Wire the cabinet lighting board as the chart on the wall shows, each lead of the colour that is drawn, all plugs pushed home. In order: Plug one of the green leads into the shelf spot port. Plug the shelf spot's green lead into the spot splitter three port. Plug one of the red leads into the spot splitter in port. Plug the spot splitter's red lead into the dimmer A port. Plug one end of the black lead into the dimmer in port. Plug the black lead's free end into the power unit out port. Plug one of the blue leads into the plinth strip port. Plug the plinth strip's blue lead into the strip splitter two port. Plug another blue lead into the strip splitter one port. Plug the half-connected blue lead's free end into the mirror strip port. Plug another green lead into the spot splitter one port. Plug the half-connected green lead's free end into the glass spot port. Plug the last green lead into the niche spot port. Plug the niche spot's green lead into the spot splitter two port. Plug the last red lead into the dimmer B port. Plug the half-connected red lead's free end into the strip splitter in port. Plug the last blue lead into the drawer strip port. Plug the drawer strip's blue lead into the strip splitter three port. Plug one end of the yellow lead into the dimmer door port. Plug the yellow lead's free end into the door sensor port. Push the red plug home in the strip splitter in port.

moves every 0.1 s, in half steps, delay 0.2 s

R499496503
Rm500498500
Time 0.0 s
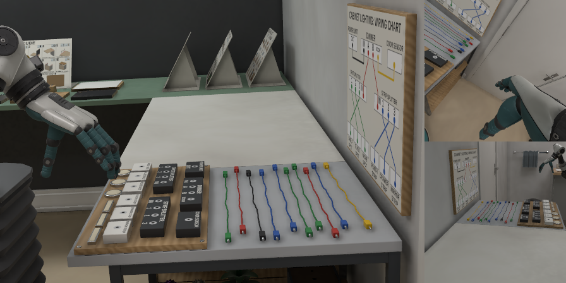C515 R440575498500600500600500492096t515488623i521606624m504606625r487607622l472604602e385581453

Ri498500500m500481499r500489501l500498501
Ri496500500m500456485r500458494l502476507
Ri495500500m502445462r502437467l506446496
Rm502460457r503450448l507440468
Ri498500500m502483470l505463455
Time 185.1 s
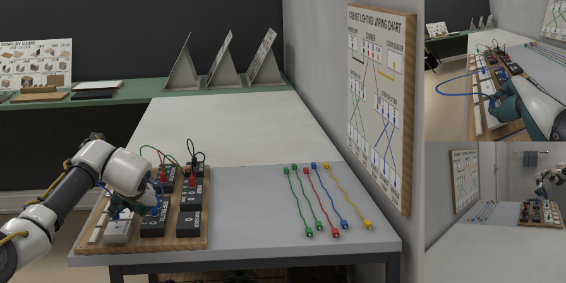C515 R442618561445574538557500582002t516535624i516559626m507545563r490543556l478542551e406598460

hold
hold
hold
hold
R499498503
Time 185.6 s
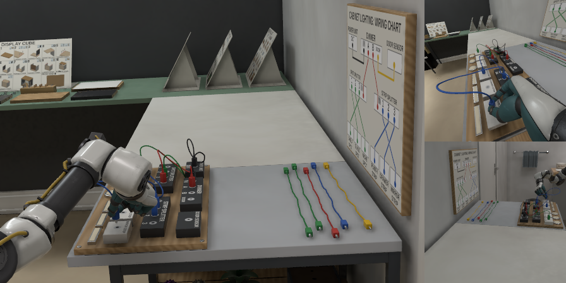C515 R442618561445574538557500582001t516535624i516559626m507544565r490542557l478541552e406598460

hold
hold
R499498503
hold
hold
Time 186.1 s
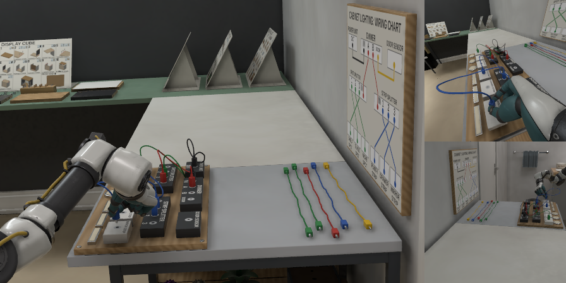C515 R442618561445574538557500582001t516535624i516559626m507544565r490542557l478541552e406598460

R500504500502500499500
R500508500504500499500
R500510500504500501500
R498506501
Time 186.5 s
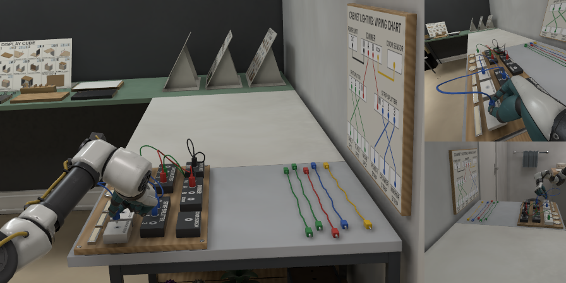C515 R442618561445574538557500582001t516535624i516559626m507544565r490542557l478541552e406599461

R498506501
R496504501
R496504501
R498504501
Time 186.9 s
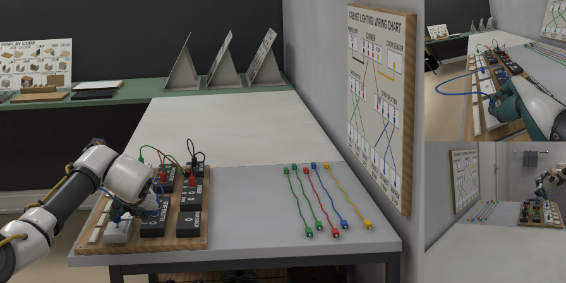C515 R442620561445573540557498582001t516535624i516559626m507544565r490542557l478541552e405599460

R498506501
R498506501t499507498i501492497r500500501
Rt499509498i501490497r500501500
Rt499510497i502489496m500501499r500501499
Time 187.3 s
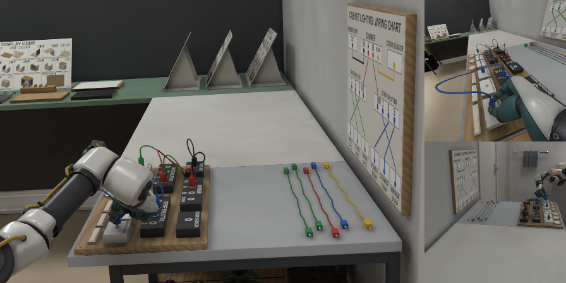C515 R442621561445573540557498582001t516535624i516559626m507544565r490542557l478541552e405599460

Rt500512496i502488496l500501499
Rt500513495i502487495
Rt500515495i502485495m500500499
hold
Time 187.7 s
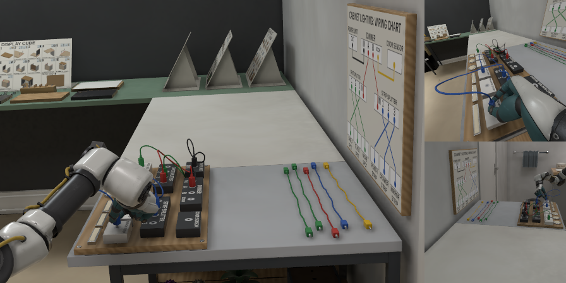C515 R442621561445573540557498582001t516535624i516558626m507545564r490543557l478541552e404599460

Rr500500499
Rt500514495
hold
R498504501t501521492i504479491
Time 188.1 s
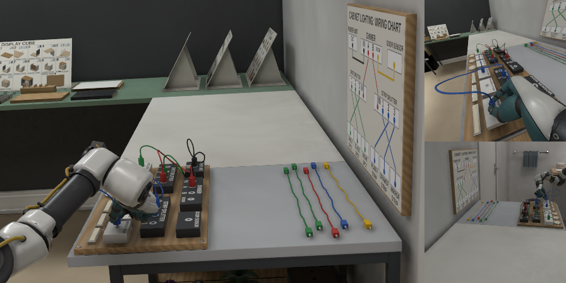C515 R442621561445573540557498582001t516536624i516558626m507545563r490543556l478542551e404599460

R497508499t501525490i505475489
R497510497i505475488
R497512497
R497514497
R496516499
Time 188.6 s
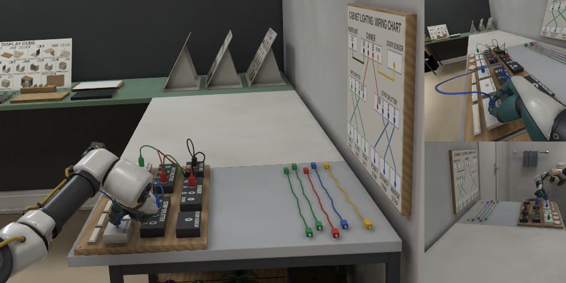C515 R442621561445573540557498582000t516536624i516558626m507545563r490543556l478542551e404599460

R496518499
R497522499
R497520499
hold
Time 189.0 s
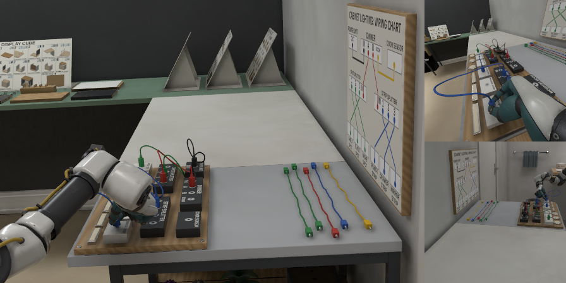C515 R442622561445573541557497582000t516536624i516557625m507545563r490543556l478542551e404600460

R495514498
R494514496
hold
R497514497t502524490
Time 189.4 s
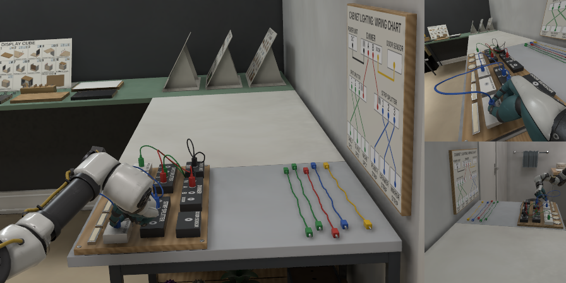C515 R442623561445573541557497582000t516536624i516558625m507545563r490543556l478542551e403600460

hold
hold
hold
hold
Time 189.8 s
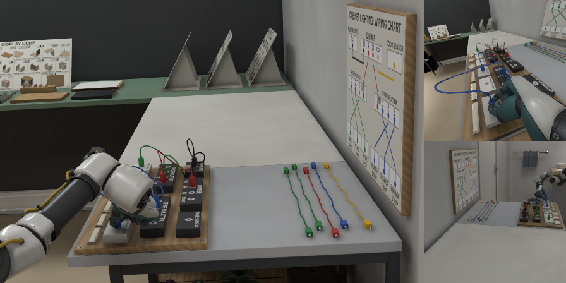C515 R442623561445573541557497582000t517537624i516558625m507545563r490543556l478542551e403600460

R497504499t500512496i503486495
R497498499t499500500i500499500
R498496501t500498500i499502500
Rt500496500i499503500
Rt499493500i499505499m500500502r500499502l500499501
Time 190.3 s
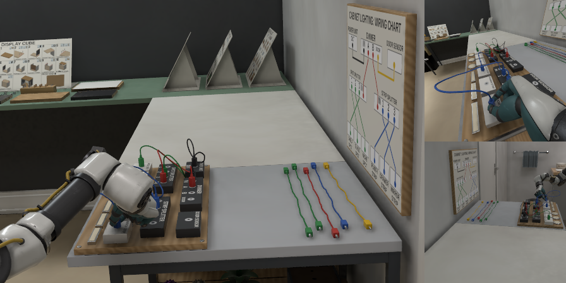C515 R442623561445573540557498582001t518536624i517560626m507545563r490543556l478542551e404600460

Rt498493500i499505499m500500504r500497503l501498505
Rt498496500m500499504r500498506l500499503
R500492500i500501500m500499507r500499504l501498503
R512470492m499500504l501498503
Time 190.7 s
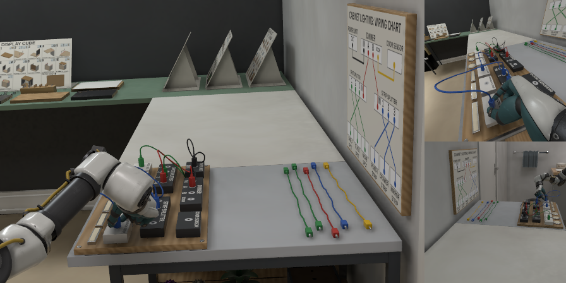C515 R442623561445573540557498582010t517530624i515565625m507545565r490541558l478541553e403600460

R522440486499500498500m499501504r500500502
R525408487497508491500i500499500m500500502r500500502l500500502
R520388497495514485500m500500502r500500502l500500502
R521376512492518477500m500500502r500500502
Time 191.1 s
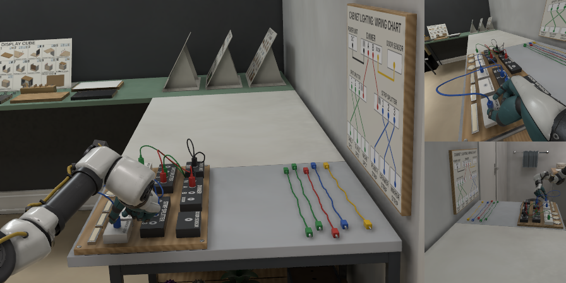C515 R444619559445574540557498582012t515528624i515566625m506544571r490540562l479538557e408596457

R528370526489520474500m500500502r500500502l500500501
R546378539491522469500r500500502l500501501
R559394547495524468500
R564426547499526468500
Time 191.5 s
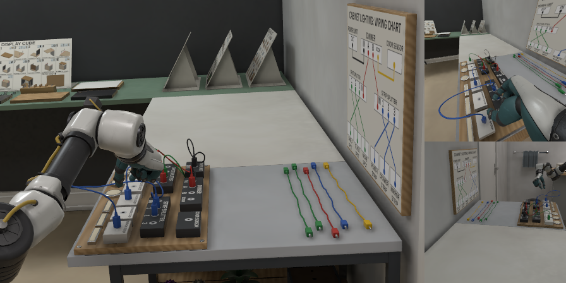C515 R450597560459582541565494576011t515528624i515566625m506544573r490540565l479538559e417588455

R565446547502528470500
R567464546497530473500
R571472549492530477500
R570478554483528483500
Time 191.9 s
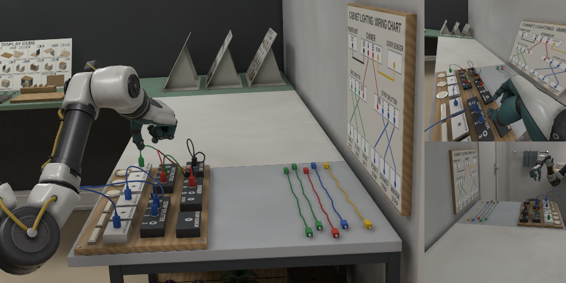C515 R463581568484588545574481564011t515528624i515566625m506544574r490540566l478539560e418598483

R571484556478528487500
R569486558471526489500
R569488558466526489500
R570488560464522487500
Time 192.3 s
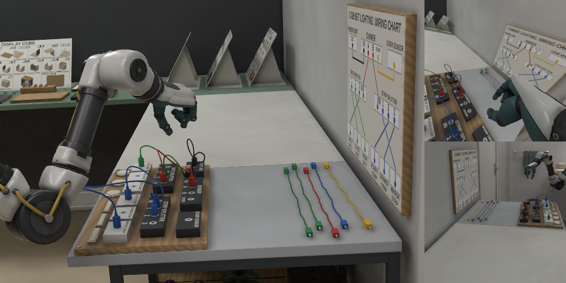C515 R478576577503592539583476551011t515528624i515566625m506544574r490540566l478539560e414598515

R572490559464518483500
R575490561465512480500
R575492561469508479500
R575492561473502478500
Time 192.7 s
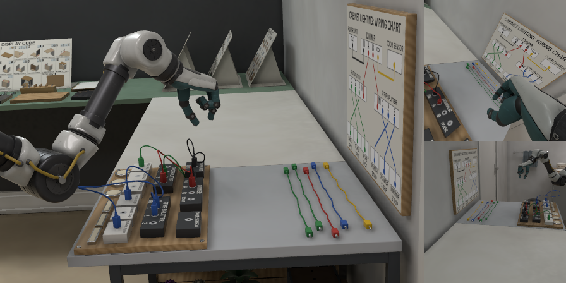C515 R492575587514597518588480543011t515528624i515566625m506544574r490540566l478539560e414586538

R574494559475498477500
R567496552479496478500
R559498547483496481500
R548498538488496485500
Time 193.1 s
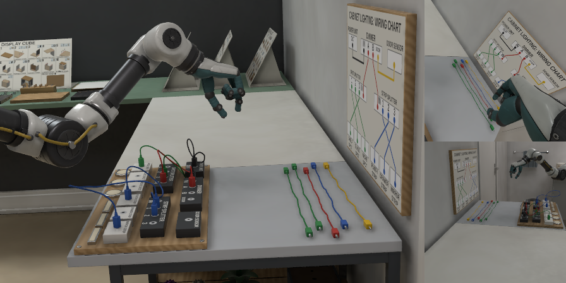C515 R508573597527596499587476543011t515528624i515566625m506544574r490540566l478539560e418572548

R534498530490496489500
R517500517
R505500509
hold
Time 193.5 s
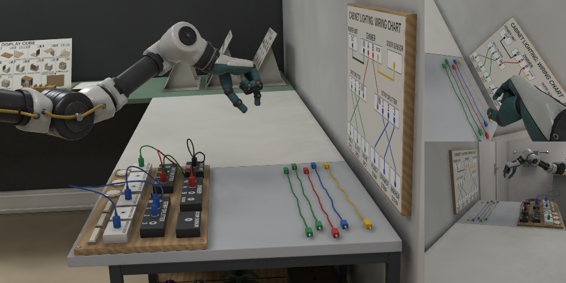C515 R519572604536593491584472547011t515528624i515566625m506544574r490540566l478539560e421560551

hold
R496498499
R497498497
R498498494 B500500502
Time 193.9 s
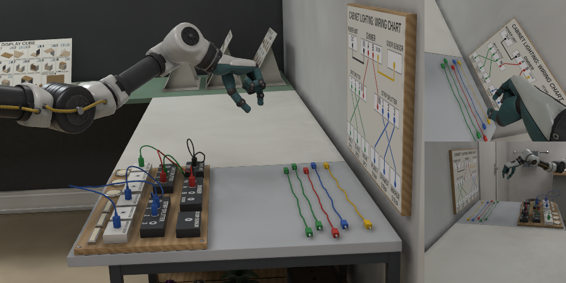C515 R520572605537592490583472548011t515528624i515566625m506544574r490540566l478539560e422558552

R499496490500502500500 B501499503
R499496485 B502499505
R501496478499504498500 B502499507
R501498474499504498500 B503499509
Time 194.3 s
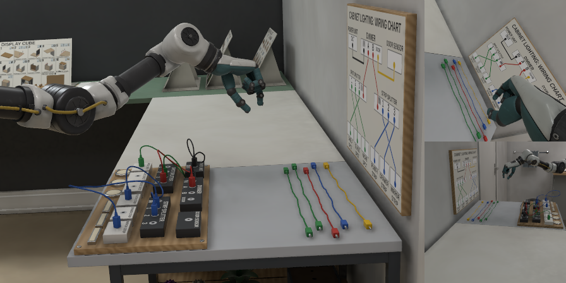C515 R520572605537592490583472548011t515528624i515566625m506544574r490540566l478539560e422559552

R499496468500504500500 B503499510
R502496463500506500500 B504498512
R504498458500506500500 B504498514
R505496454500506500500 B504498515
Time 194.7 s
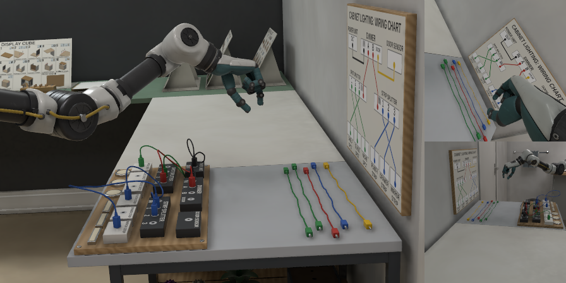C515 R520573606537592490583472548011t515528624i515566625m506544574r490540566l478539560e423562553

R505496449500508500500 B505498516
R504494446500508500500 B506497517
R507496442500508500500 B506497519
R510498439500508500500 B506497520
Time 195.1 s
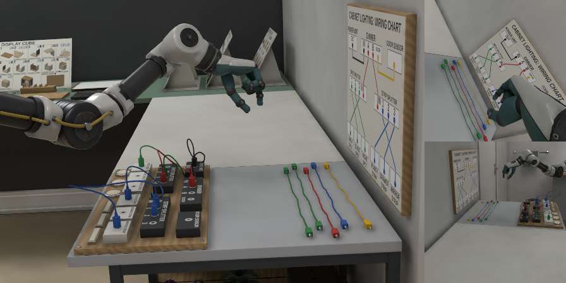C515 R519572606537592491583471548011t515528624i515566625m506544574r490540566l478539560e424567553

R508498433500510500500 B506497522
R508496432500510500500 B507497522
R507496430498510501500 B507497523
R508496427498510501500 B507497524
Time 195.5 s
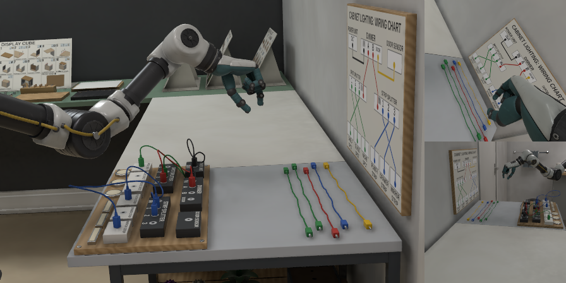C515 R520573606537592491583471548011t515528624i515566625m506544574r490540566l478539560e427572554

R509496425498512501500 B507496524
R509496423500512500500 B508496525
R510496422500512500500 B508496525
R510496422500512500500 B508497525
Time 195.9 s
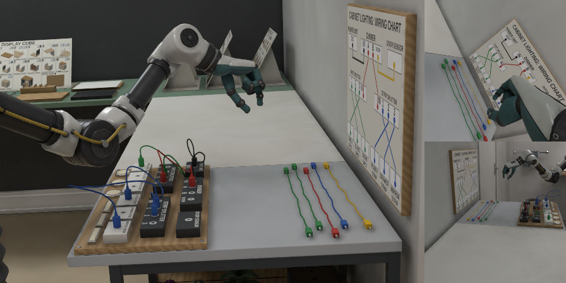C515 R520573606537592490583472548011t515528624i515566625m506544574r490540566l478539560e431577554

R510494420500512500500 B508497526
R509496423500510500500 B508496526
R509496423500510500500 B507496526
R510496422498512501500 B507496525
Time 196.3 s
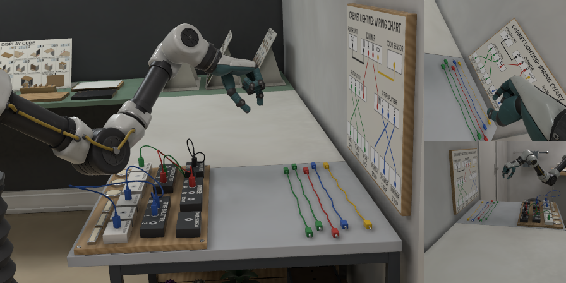C515 R519573606537592491583471548011t515528624i515566625m506544574r490540566l478539560e436582554

R509496423498512501500 B507497524
R507496425500512500500 B508497524
R509498429500510500500 B507497523
R510496433500510500500 B507496522
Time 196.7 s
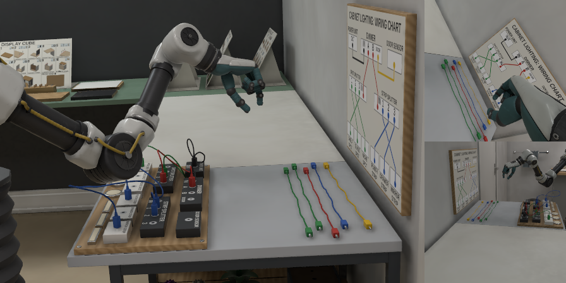C515 R519573606537592490583472548011t515528624i515566625m506544574r490540566l478539560e443586552

R509494431500510500500 B507497522
R509496435500508500500 B506497520
R506496440500508500500 B506497520
R505496443498508501500 B505497518
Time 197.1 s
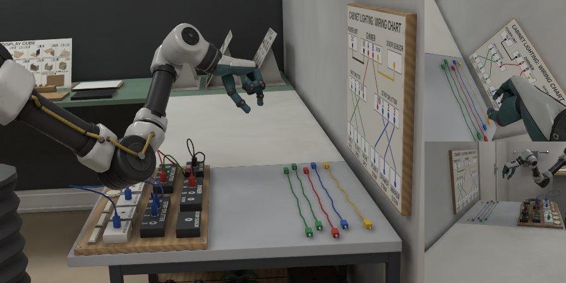C515 R520573606537592491583471548011t515528624i515566625m506544574r490540566l478539560e450587548

R505496447498508501500 B505498517
R504496452500508500500 B505498516
R504494456500506500500 B505498515
R506496462500506500500 B504498512
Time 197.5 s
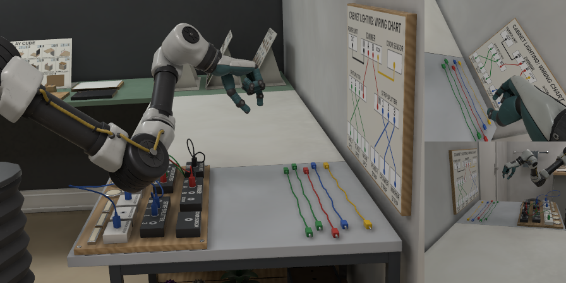C515 R519573606537592490583472549011t515528624i515566625m506544574r490540566l478539560e457586543

R504496464 B503498511
R502496470500504500500 B502499509
R500494475 B502499508
R498494482500502500500 B502499506
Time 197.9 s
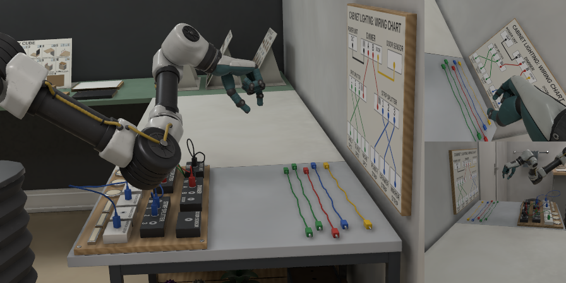C515 R520573606537592490583472549011t515528624i515566625m506544574r490540566l478539560e464582537

R500496487500502500500 B502499504
hold
hold
hold
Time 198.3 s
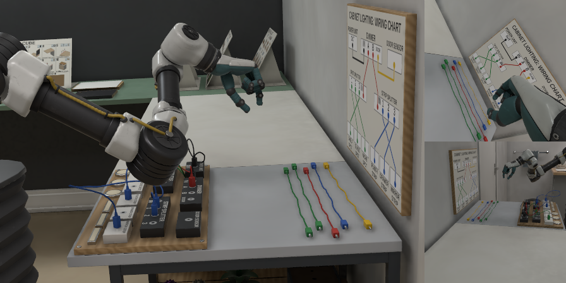C515 R519573606537592490583472549011t515528624i515566625m506544574r490540566l478539560e468578533

hold
R509514484496510501500
R525536468492522501500
R543562449484538503500
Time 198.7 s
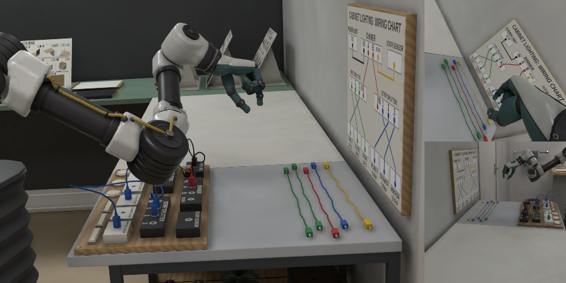C515 R520573606537592490583472548011t515528624i515566625m506544574r490540566l478539560e468578532

R554574438478546504500
R558580437470550504500
R555578440465548504500
R548574445464542506500
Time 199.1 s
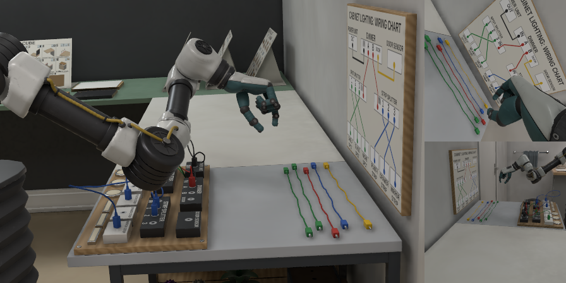C515 R528585595530591472593478529011t515528624i515566625m506544574r490540566l478539560e465582534

R543568447465536510500
R537564449466530512500
R535566449467526514500
R532572453469516513500
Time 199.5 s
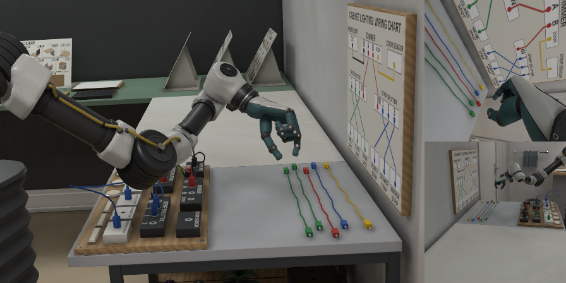C515 R537599584514583446599488507011t515528624i515566625m506544574r490540566l478539560e461585545

R529574456471510513500
R521568465476504511500
R514556474484502508500
R507548485
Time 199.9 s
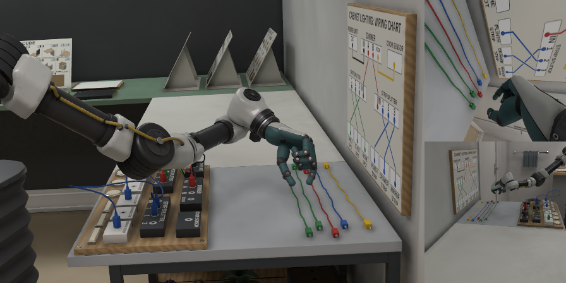C515 R543613575500571430600498497011t515528624i515566625m506544574r490540566l478539560e459583555

R502542493
R499526496
hold
hold
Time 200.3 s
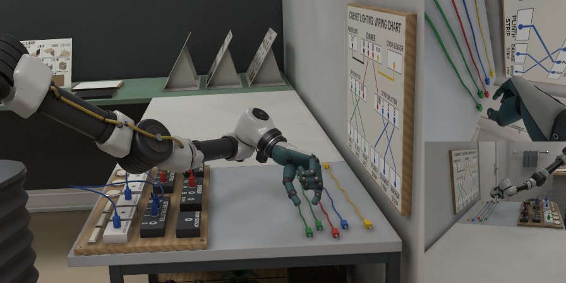C515 R545622572497567426600500497011t515528624i515566625m506544574r490540566l478539560e458582559

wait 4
R497494497
hold
hold
hold
R497502484
R496508472
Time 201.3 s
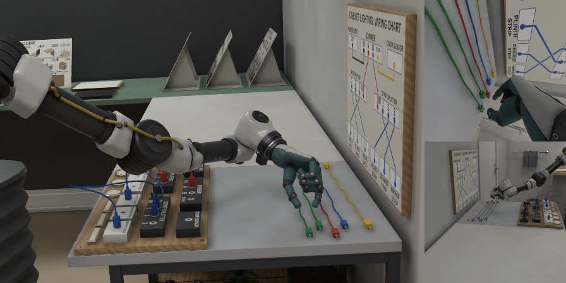C515 R545623572498567426600500497011t515528624i515566625m506544574r490540566l478539560e458582559

R495512463498498501500
R496510465
R496512465
R497512467
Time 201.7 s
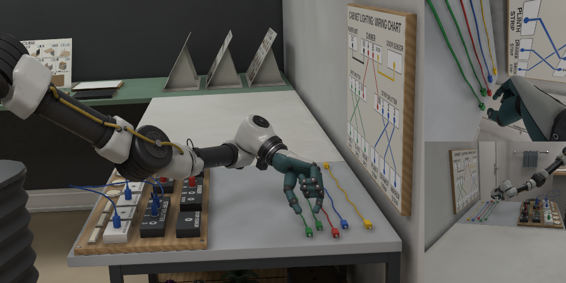C515 R545625567498567426600500498011t515528624i515566625m506544574r490540566l478539560e458585555

R497514467499500498500
R497516469
R497522473
R496524482
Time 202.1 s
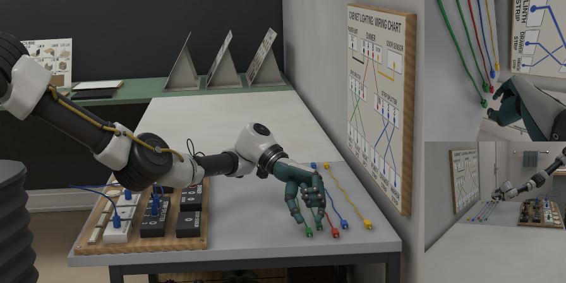C515 R545628561499567425600500498011t515528624i515566625m506544574r490540566l478539560e458587548

R497522497
R495514510
R496506514
Rt500504500i500496500
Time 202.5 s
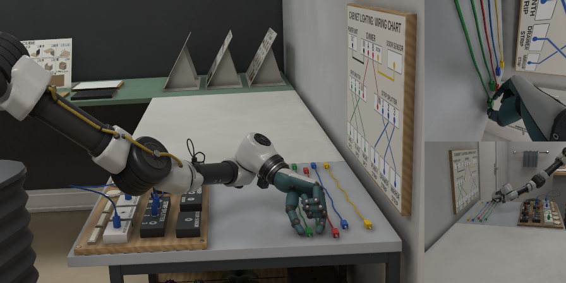C515 R545633559499567425600500498011t515528624i515566625m506544574r490540566l478539560e458589546

hold
R497498499i501495500
Rt501503501i501494500
Rt501503501i501493500
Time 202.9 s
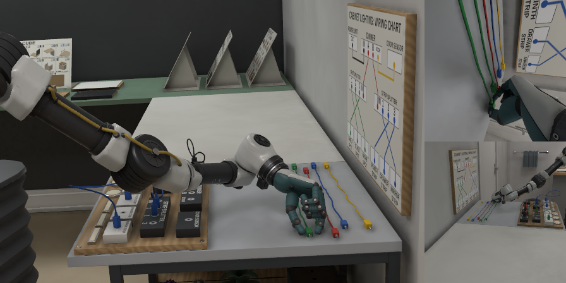C515 R545634560499566425600499498008t514531624i515565626m506544574r490540566l478539560e457588549

Rt500504500i501492499
Rt500506499i501492499
Ri501495499
Rt501506498i501492497r500500499
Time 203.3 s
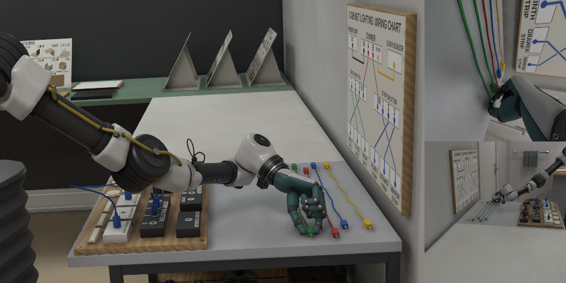C515 R545634560499566425600499498003t515534625i515560626m506544574r490540566l478539560e457588549

Rt502511496i503487495m500500497r500500497l501500497
R496496499t502515495i503482494
R495474504i503483494m500500497r500500497
R494448513503498501500m500500497r500500497l501500498
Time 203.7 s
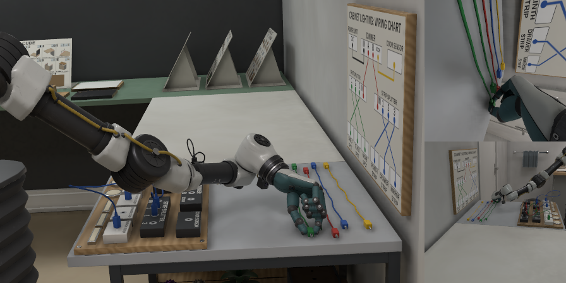C515 R545634560499566425600499498001t515536624i516559626m506544572r490540564l479539558e457588549

R492420526510498499500t501510497i502489496m500500497r500500497l501500498
R484412538519496500500t501506498i501493497m500500497r500500497l500500498
R471414555530494500500t501507498i501493498m500500497r500500497l500500498
R461420569536488500500t501509497i501491497m500500497r500501498l500501498
